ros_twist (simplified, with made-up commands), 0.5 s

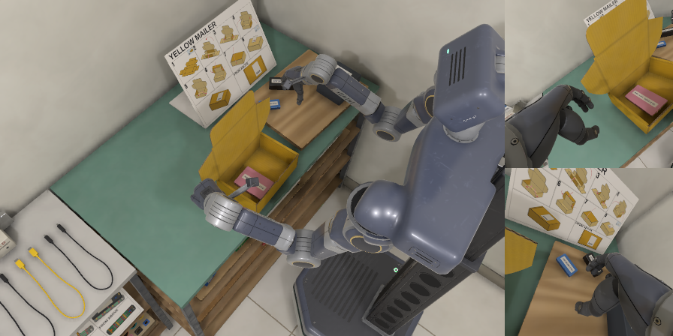R 543 -228 912, -1 1 -100, 91 -42 -1, 66, tips 15 6 124, 24 87 125, 6 87 125, -10 40 66, -22 39 60. L 473 267 963, 0 -21 -98, -96 26 -6, 36, tips 15 -21 124, 23 -72 125, 6 -72 125, -10 -40 66, -22 -40 59. Base. Camera 58 666 2039, 31 -43 -85, -81 -59 0

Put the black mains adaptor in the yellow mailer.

right_twist: {linear: {x: 0.144, y: -0.146, z: 0.000}, angular: {x: 0.00, y: -0.01, z: -0.95}}
right_gripper: {position: 0.066}
right_thumb: {thumb_x: 0.000, thumb_y: 0.000, thumb_z: 0.000}
right_index: {index_x: 0.000, index_y: 0.000, index_z: 0.000}
right_middle: {middle_x: 0.000, middle_y: 0.000, middle_z: 0.000}
right_ring: {ring_x: 0.000, ring_y: 0.000, ring_z: 0.000}
right_little: {little_x: 0.000, little_y: 0.000, little_z: 0.000}
left_twist: {linear: {x: 0.000, y: -0.001, z: 0.000}, angular: {x: 0.00, y: 0.00, z: 0.00}}
left_gripper: {position: 0.036}
left_thumb: {thumb_x: 0.000, thumb_y: 0.000, thumb_z: 0.000}
left_index: {index_x: 0.000, index_y: 0.000, index_z: 0.000}
left_middle: {middle_x: 0.000, middle_y: 0.000, middle_z: 0.000}
left_ring: {ring_x: 0.000, ring_y: 0.000, ring_z: 0.000}
left_little: {little_x: 0.000, little_y: 0.000, little_z: 0.000}
cmd_vel: {linear: {x: 0.000, y: 0.000}, angular: {z: 0.000}}
